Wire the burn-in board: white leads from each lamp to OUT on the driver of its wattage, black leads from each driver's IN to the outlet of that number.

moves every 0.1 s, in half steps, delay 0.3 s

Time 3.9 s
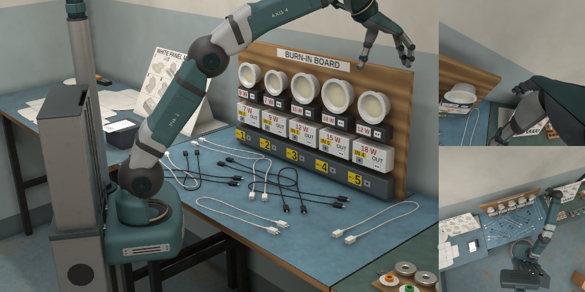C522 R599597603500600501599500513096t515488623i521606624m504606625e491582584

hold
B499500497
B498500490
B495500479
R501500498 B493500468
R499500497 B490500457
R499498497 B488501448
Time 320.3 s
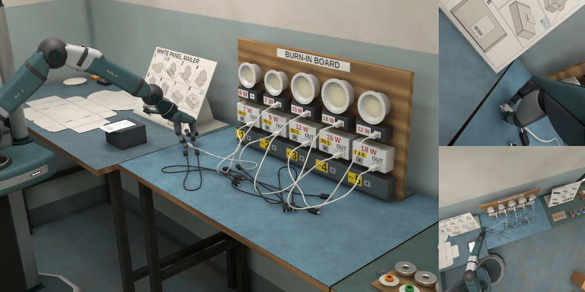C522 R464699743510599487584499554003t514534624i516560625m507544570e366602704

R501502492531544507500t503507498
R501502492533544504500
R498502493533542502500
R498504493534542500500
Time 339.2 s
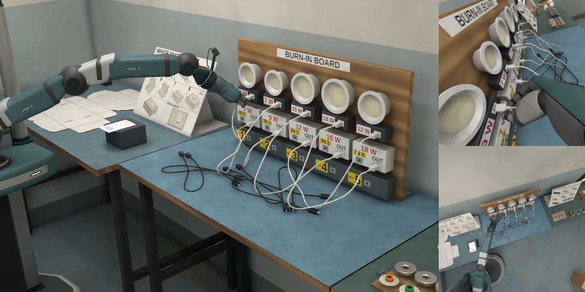C522 R515652720552551568555542427001t515536624i516559626m506544574e382621692

Ri500499500
R505500517t501506499i501495499m500500499
Rt501510497i501491497m500500497
Rt502512496i502489496
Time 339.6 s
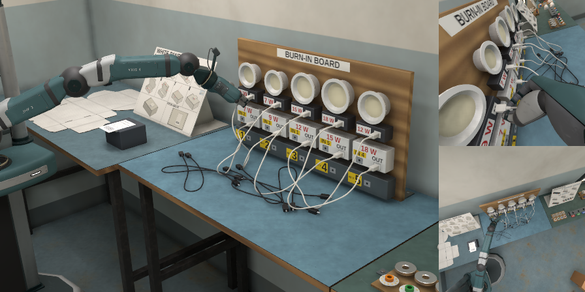C522 R515652720552551568555542427001t515535624i516559625m506544574e383623693

Rt502509497i502490497m500500497
Rm500500497
R508500514t502509497i502489497m500500497
Rm500500497
R507500515i502490497m500500497
Rt502508497i501491497m500500497
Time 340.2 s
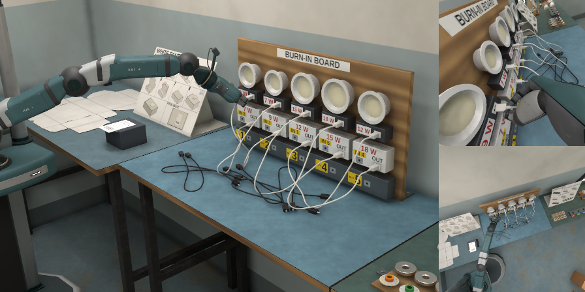C522 R515652720552551569555542427000t514538624i516559625m506544571e383622693

Rt502505499i501494498m500500497
Rm500500497
R506498519
R505496521
R505494521t502506498i501492498
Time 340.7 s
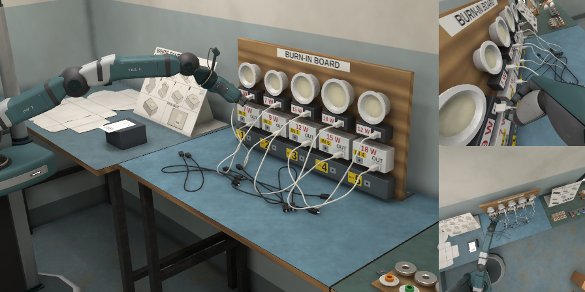C522 R515652720552552568555542427000t514538623i516558625m506544566e383623693

R505494521t502504498i501493498
R504494523t502504499
R502494524499496497500
R501494526m500500501
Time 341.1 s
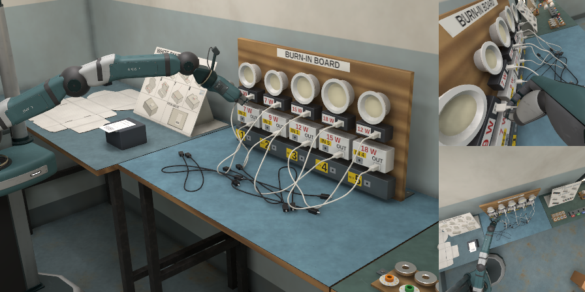C522 R515651720551552569555542427000t514539624i516560625m506544564e383623693

Rm500500502
R506500517t501502499i501492498
Rt501503499i502491498m501500500
Rm500500498
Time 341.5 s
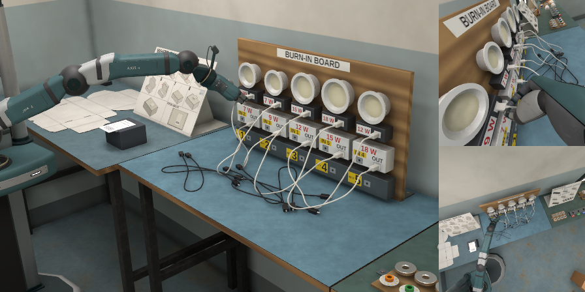C522 R515651721551552569555541428000t515542623i516560625m506544565e383622693

hold
Rt500501500i501493498
Rt500499500i501495498
Rt500498501i500496499m500500501
Rt500497501i500497500m500500503
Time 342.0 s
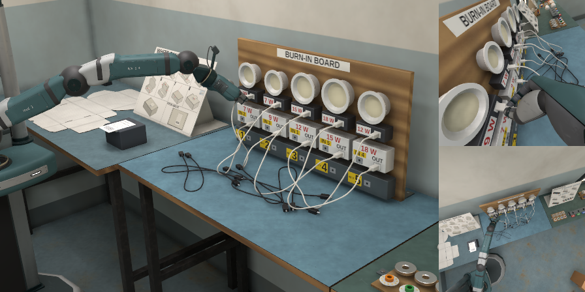C522 R515651721551552569555541428000t515542623i516559625m506544564e383622693

Rt501499500i501495499
hold
Ri501495499m500500502
Rt500499500i501496499
R505500515501500498500t500498501i501497499m500500502
R505500508t500493501i500501499m500499503
R503502503501500498500t500488501i500506500m500499505
R503502499t500488501i499508500m500500505
R500500496501502498500i500509501m500500502
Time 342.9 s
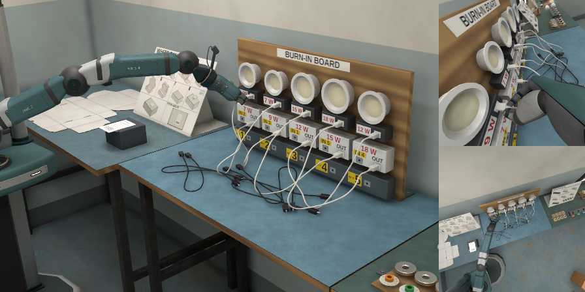C522 R515651721551552569555542428000t515540623i516559625m506544568e383622693

R499498491t500496500i500508501m500500502
R494496487t500498500
R489492483500502500500i499500500
R481480476
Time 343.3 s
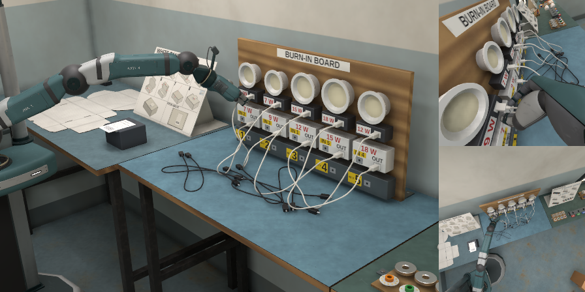C522 R515651721552551569555541428011t515528624i515565625m506544573e382621693

R472464466500504500500i500498500
R454456470496498500500
R427462490485488501500
R404478518473474503500
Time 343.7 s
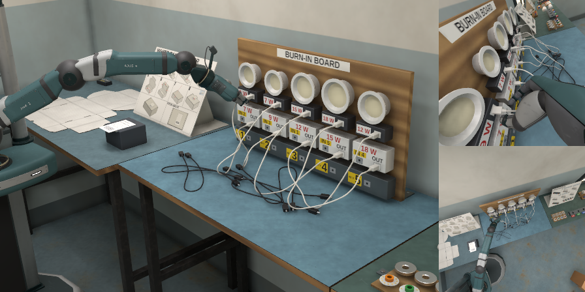C522 R513649718553551568554541427015t515526624i515569626m506543575e380616691

R393496541465462502500
R391510558461456502500
R388516565461452502500
R387516569461450501500
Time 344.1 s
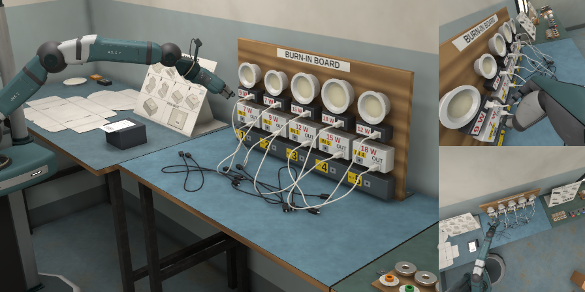C522 R502643714550555567558536427014t515526624i515568626m506543575e367599689

R386516571461448501500
R406512559468456501500
R449506534483476500500
hold
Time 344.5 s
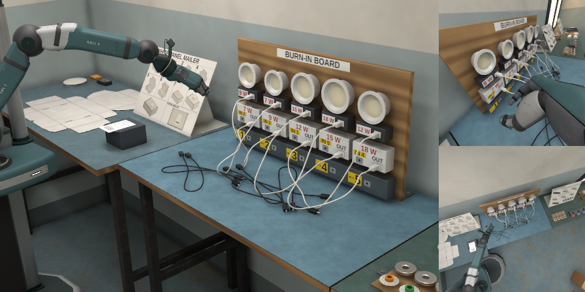C522 R479645725530573562579518441014t515526624i515567626m506543575e351587691

R500502506499498502500
hold
B501500500
B504500500
